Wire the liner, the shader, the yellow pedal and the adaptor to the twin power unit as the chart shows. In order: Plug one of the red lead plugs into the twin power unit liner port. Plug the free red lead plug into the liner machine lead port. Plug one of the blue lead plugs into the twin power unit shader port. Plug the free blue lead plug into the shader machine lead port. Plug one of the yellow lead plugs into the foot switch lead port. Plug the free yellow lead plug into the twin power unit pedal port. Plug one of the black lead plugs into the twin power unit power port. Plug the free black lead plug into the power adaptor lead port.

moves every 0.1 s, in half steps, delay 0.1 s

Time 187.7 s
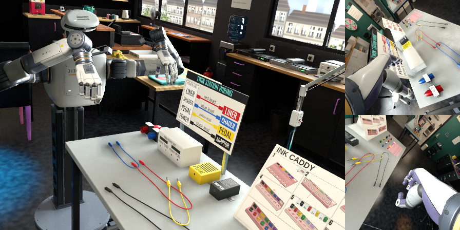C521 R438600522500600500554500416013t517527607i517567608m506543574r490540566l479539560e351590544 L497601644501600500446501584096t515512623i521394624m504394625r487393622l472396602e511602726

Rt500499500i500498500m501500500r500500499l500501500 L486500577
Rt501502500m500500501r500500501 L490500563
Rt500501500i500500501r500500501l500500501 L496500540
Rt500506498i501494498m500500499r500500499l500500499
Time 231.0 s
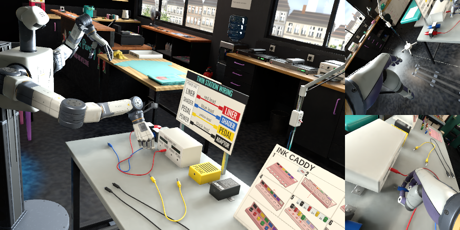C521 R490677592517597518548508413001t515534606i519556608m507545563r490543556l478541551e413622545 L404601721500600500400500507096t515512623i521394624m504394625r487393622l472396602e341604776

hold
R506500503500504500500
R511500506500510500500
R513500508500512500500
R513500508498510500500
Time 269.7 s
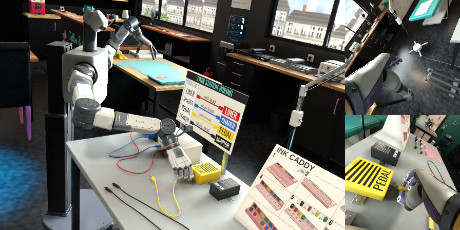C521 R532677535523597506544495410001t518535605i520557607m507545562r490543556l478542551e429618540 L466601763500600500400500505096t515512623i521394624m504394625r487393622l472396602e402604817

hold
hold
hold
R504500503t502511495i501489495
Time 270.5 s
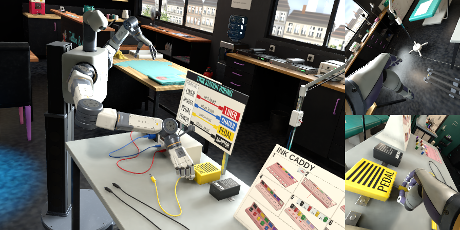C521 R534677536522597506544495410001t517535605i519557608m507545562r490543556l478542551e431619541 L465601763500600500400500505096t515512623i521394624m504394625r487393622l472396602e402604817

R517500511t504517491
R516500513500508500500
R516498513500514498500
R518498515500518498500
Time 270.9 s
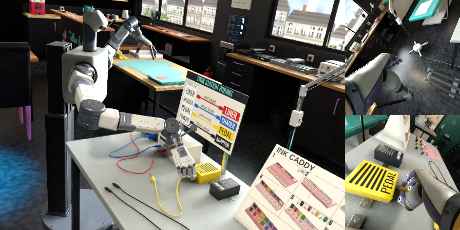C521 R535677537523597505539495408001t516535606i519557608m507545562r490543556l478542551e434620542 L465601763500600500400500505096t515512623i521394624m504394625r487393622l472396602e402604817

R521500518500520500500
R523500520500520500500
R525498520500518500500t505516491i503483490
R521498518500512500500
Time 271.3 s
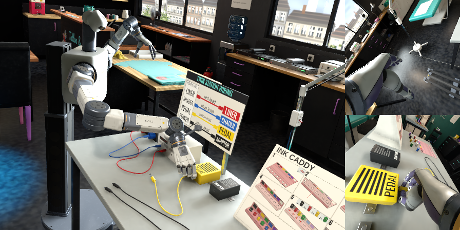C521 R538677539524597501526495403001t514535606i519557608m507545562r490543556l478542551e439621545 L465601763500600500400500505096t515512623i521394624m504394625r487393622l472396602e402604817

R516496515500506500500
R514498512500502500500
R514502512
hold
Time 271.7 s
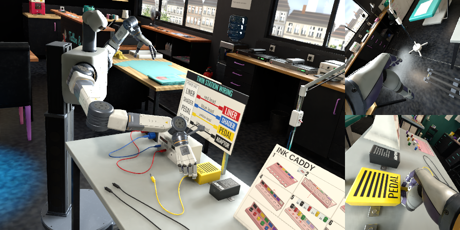C521 R538677539524597500522495403001t513535606i519557608m507545562r490543556l478542551e441622546 L465601762500600500400500505096t515512623i521394624m504394625r487393622l472396602e402604817

R514500512
hold
hold
R503498505500484500500
R496498499500470500500
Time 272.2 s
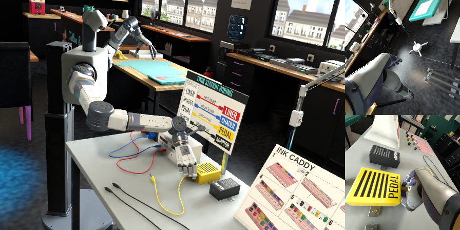C521 R538677539524597501525495403001t513535606i519557608m507545562r490543556l478542551e440621545 L465601763500600500400500505096t515512623i521394624m504394625r487393622l472396602e402604817

R492500497500466500500
R492498499500472500500
R494500499500482500500
hold
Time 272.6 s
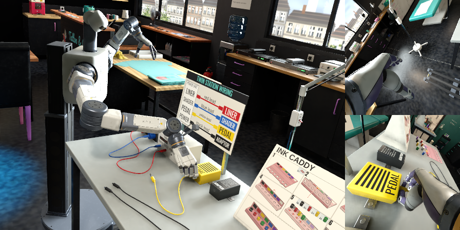C521 R537677539523597506543495410001t517535606i519557608m507545562r490543556l478542551e434620542 L466601763500600500400500505096t515512623i521394624m504394625r487393622l472396602e402604817

hold
R498500500t502513493i503487492
R498500500t501504498i501495498
Rt500499500i500501500
R496496499t500497501i500503500
R491476494t500495501i500504499
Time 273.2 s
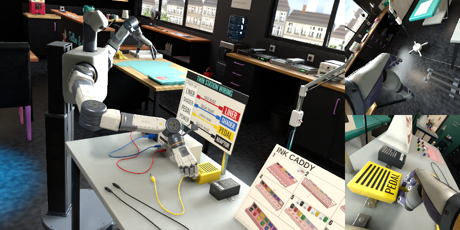C521 R537677539523597506544495410002t517534607i518558609m507545562r490543556l478542551e434620542 L466601763500600500400500505096t515512623i521394624m504394625r487393622l472396602e402604817

R483458489500498500500t500493500i499508499m500499505r500499502l500499501
R478456488500488500500t500496499m500499506r500498506l501498505
R472466485500476500500t500499499i499504500m500500506r500499504l500499504
R472482487502466500500m499500506l500499503
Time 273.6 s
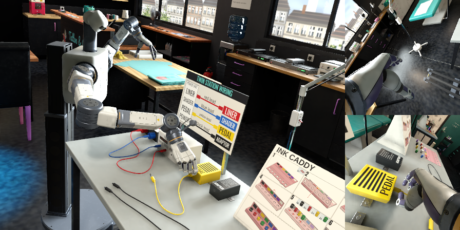C521 R534670537523597507549495413013t517527606i517566608m507544568r490541560l479540554e427617539 L466601763500600500400500505096t515512623i521394624m504394625r487393622l472396602e402604817

R472496487502462502500i500499500m499500505r500500502l500500502
R472502487502462502500m500499504
R472502487502460500500m500500502r500500502l501500502
R473502490502460500500r500500502
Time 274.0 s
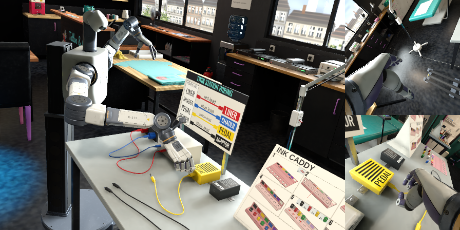C521 R528668535519597513570496428012t517528606i517566608m506543573r490541563l478540557e417614537 L466601763500600500400500505096t515512623i521394624m504394625r487393622l472396602e402604817

R473502490502460500500r500500502l500500502
R473502490502460500500r500500502
R472502487502460500500
R472504487502460500500r500499501l501499501
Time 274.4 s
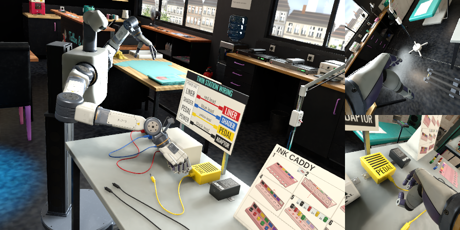C521 R522669533514597519587497451012t517528606i517566608m506544574r490541565l478540559e411611535 L466601763500600500400500505096t515512623i521394624m504394625r487393622l472396602e402604817

R473504490502460500500
R473504490500460502500r500499501
R473504490500460502500
R473504490500460502500
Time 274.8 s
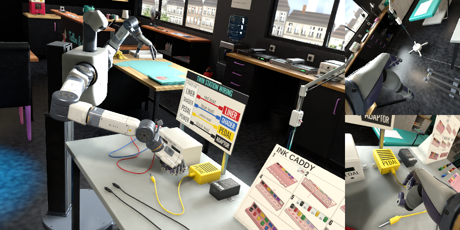C521 R516670531507597523597498477012t517528606i517566608m506544574r490540566l479539560e408611535 L466601763500600500400500505096t515512623i521394624m504394625r487393622l472396602e402604817

R473504492502460500500
R473504492502460502500
R473504490500460502500
R475504492500460502500
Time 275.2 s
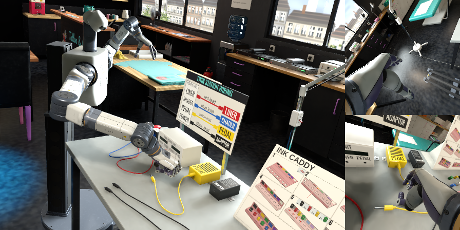C521 R510670529500597524600499505012t517528606i517566608m506544574r490540566l479539560e409611535 L466601763500600500400500505096t515512623i521394624m504394625r487393622l472396602e402604817

R473506492502460502500
R475506492502462500500e520500501
R477504492500464500500e520500503
R481502493500470502500
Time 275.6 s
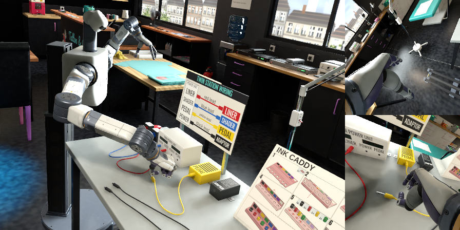C521 R505671527493597524595499531012t517528606i517566608m506544574r490540566l479539560e413612536 L466601763500600500400500505096t515512623i521394624m504394625r487393622l472396602e402604817

R485504495500478502500
R492502497500488500500
hold
hold
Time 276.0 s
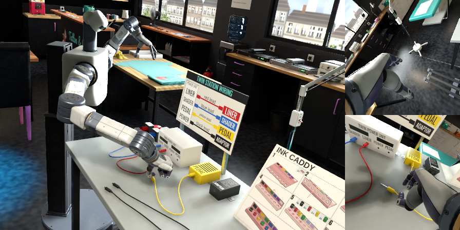C521 R502672526489597522590500544012t517528606i517566608m506544574r490540566l479539560e415613536 L466601763500600500400500505096t515512623i521394624m504394625r487393622l472396602e402604817

R500500500500500502500
hold
hold
R492514515500508500500
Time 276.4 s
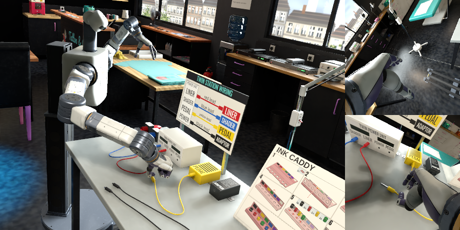C521 R502672526488597522590501544012t517528606i517566608m506544574r490540566l479539560e415613536 L466601763500600500400500505096t515512623i521394624m504394625r487393622l472396602e402604817

R483530528500514500500
R481538531500516500500
R486536524500512498500
R492536513
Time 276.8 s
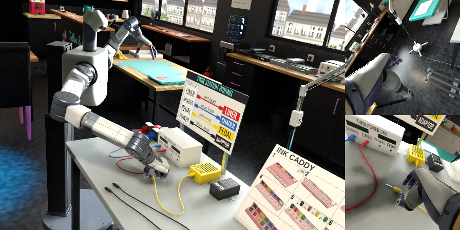C521 R499678532491597523594500535012t517528606i517566608m506544574r490540566l479539560e408611535 L465601763500600500400500505096t515512623i521394624m504394625r487393622l472396602e402604817

R497534506t501505500i501495500
R502520500
R500510500t500504500i500495500
Rt500502500i500495500
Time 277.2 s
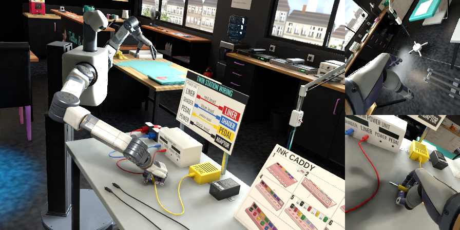C521 R499683532491597523594500535005t518532606i518561608m506544574r490540566l479539560e408612535 L466601763500600500400500505096t515512623i521394624m504394625r487393622l472396602e402604817

Ri501495500
Rt500502500i500497500
Rt500501498i500497498r500500499l500501499
Rt501505497i501494496m500500497r500500497l500500498
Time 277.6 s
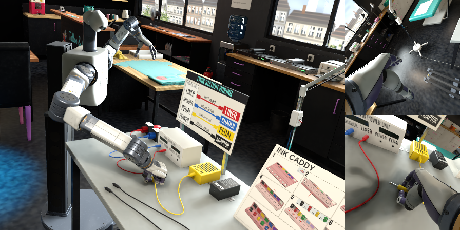C521 R499683532491597523594500535003t518533606i518559608m506544574r490540566l479539560e408612535 L466601763500600500400500505096t515512623i521394624m504394625r487393622l472396602e402604817

Rt501508495i502491494l501500497
Rm500500497r500500497l501500497
Rt500508497i501492497m500500497r500500497
Rt500504499i501495498m500500497r500500497l500500497
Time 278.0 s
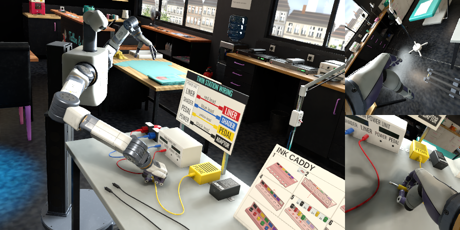C521 R499683532491597523594500535001t518534605i519558607m506544570r490540563l479539556e408612535 L466601763500600500400500505096t515512623i521394624m504394625r487393622l472396602e402604817

R500492500500506500500t500503500i501496499m500500497r500500497
R500482500500512500500m500500497r500500497l500500498
R500472502500520500500m500500497r500501497l500501498
R501468508500526500500t500503498m500500497
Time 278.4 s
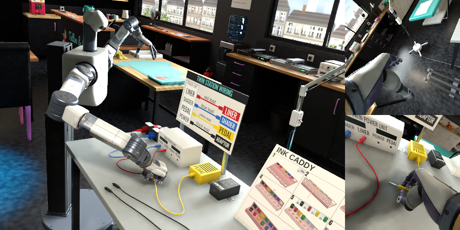C521 R499680532493597524596500527002t518534606i519558608m506544566r491540559l479539553e406610535 L466601763500600500400500505096t515512623i521394624m504394625r487393622l472396602e402604817

R502470514500532500500
R503476521500536500500m500501498r499501499l500501499
R504482523500538500500
R504484527500538502500t501505498i501494497r499501499l500501499
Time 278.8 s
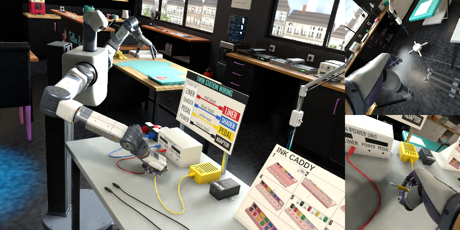C521 R500675536499597525600500503002t517534606i519558608m506545563r490541557l478541552e399606535 L466601763500600500400500505096t515512623i521394624m504394625r487393622l472396602e402604817

R504484527500538502500t501506497i501493496r500501499l500501499
R506482527500538500500t501507497i501492496
R506482527500538500500t501508496r500502499
R506484527500538500500t501509495i501491495
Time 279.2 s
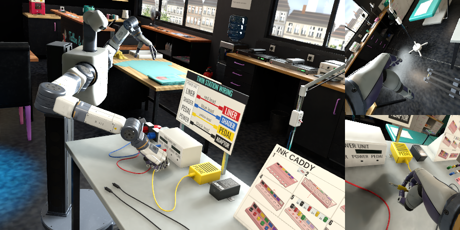C521 R501671542505597524597501477002t518534606i519557608m506545563r490542556l478542551e395604535 L466601763500600500400500505096t515512623i521394624m504394625r487393622l472396602e402604817

R506488527500538500500i502491495
R506494527500538500500
R506500525500538500500
R506502527500540500500
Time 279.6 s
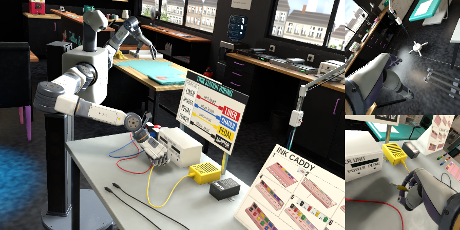C521 R502670546510597522589501455001t518535605i519558608m506545563r490543556l478542551e395604535 L466601763500600500400500505096t515512623i521394624m504394625r487393622l472396602e402604817

R506504527500540500500
R506504527500540500500t502507497
R506506527500538500500t502508497i501490495
R506506527500538502500t501505498i500493496
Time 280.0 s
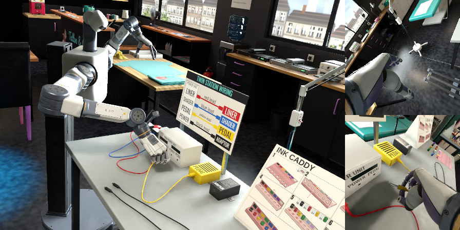C521 R503671552516597518571501430002t518534606i519558608m506545563r490543556l478542551e400607535 L466601763500600500400500505096t515512623i521394624m504394625r487393622l472396602e402604817

R506506525500536502500t500504498i500494497
R508510526500532500500t500503499i500495498
R513518522500522500500i501496498
R515530519500512500500
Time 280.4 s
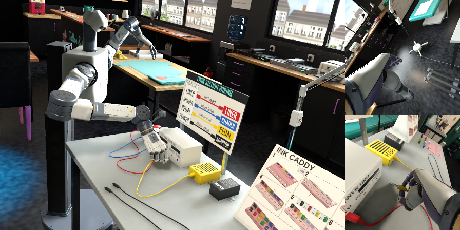C521 R505673557520597514554501416002t518534606i518558608m506545563r490543556l478542551e408612535 L466601763500600500400500505096t515512623i521394624m504394625r487393622l472396602e402604817

R515528510
R507516505
hold
hold
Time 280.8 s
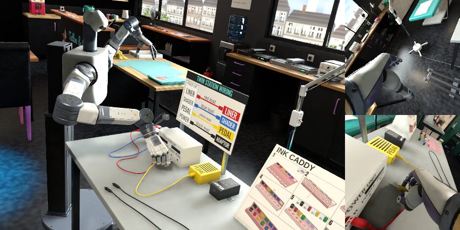C521 R507677559520597513552501415002t518534606i519558608m506545563r490543556l478542551e411614536 L466601763500600500400500505096t515512623i521394624m504394625r487393622l472396602e402604817

hold
hold
R511502506500502502500
R522502514500504502500
R526500516500504502500e537510508
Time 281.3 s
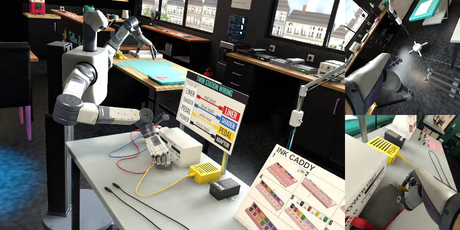C521 R508677559519597513552501414002t518534606i519558608m506545563r490543556l478542551e414616536 L466601763500600500400500505096t515512623i521394624m504394625r487393622l472396602e402604817

R524500514
R518498511
R515500510
R513500508
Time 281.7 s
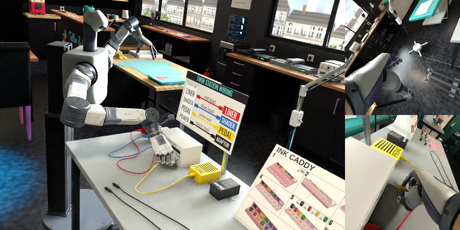C521 R513677562519597513551502414002t518534606i519558608m506545563r490543556l478542551e419617537 L466601763500600500400500505096t515512623i521394624m504394625r487393622l472396602e402604817

R511500506
hold
hold
hold
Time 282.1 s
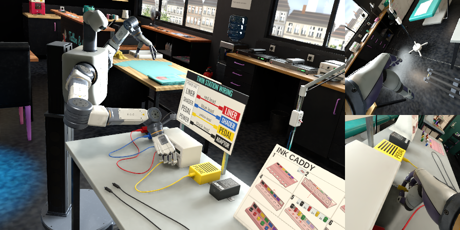C521 R515677563519597513551502414002t518534606i519558608m506545563r490543556l478542551e421618538 L466601763500600500400500505096t515512623i521394624m504394625r487393622l472396602e402604817

R504500503t501504498i501494497
R509500506t501506497i501492496
R513500508
R513500508t502509496i502491495
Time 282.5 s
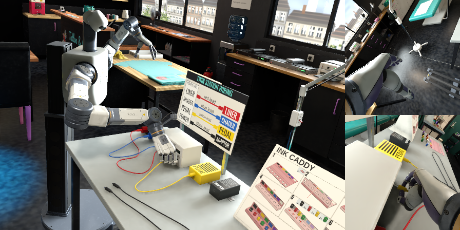C521 R516677564519597513550502414002t518534606i518558608m506545563r490543556l478542551e422619538 L466601763500600500400500505096t515512623i521394624m504394625r487393622l472396602e402604817

R515498510t502510495i502489494
R516498513500502500500t502512495i502488493
R518498513500508500500t503513494i503486492
R516498513500514500500t503515493i503485491
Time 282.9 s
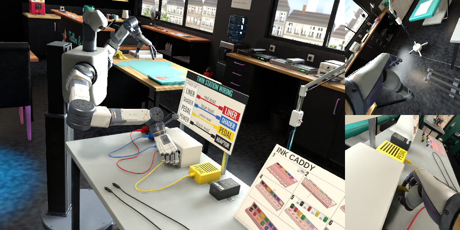C521 R517677565519597512549502413001t517535606i518557608m506545563r490543556l478542551e425620539 L465601763500600500400500505096t515512623i521394624m504394625r487393622l472396602e402604817

R518498515500518498500t504516492i504484490
R520498517500520498500
R523498520500520500500
R525496520500518500500t505516492
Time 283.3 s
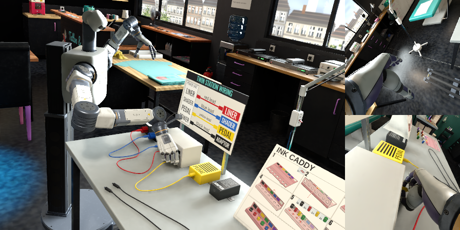C521 R518677565521597510537501407001t514535605i518557608m506545563r490543556l478542551e430622541 L465601762500600500400500505096t515512623i521394624m504394625r487393622l472396602e402604817

R521496518500512500500
R516494515498506500500
R512496512
R515500510500500500500
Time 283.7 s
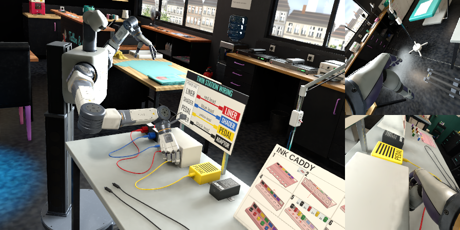C521 R520677567521597507529501404000t513536606i518557608m506545563r490543556l478542551e433624543 L465601762500600500400500505096t515512623i521394624m504394625r487393622l472396602e402604817

hold
R512498512
hold
hold
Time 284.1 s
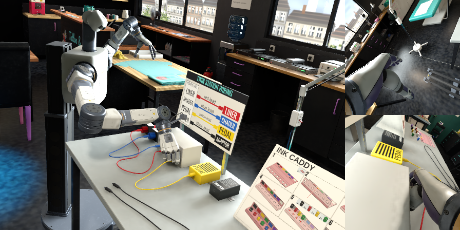C521 R521677567521597507529501404000t513536606i518557608m506545563r490543556l478542551e433624543 L465601762500600500400500505096t515512623i521394624m504394625r487393622l472396602e402604817

hold
R503498505500484500500
R496498499500470500500
R492498497500466500500
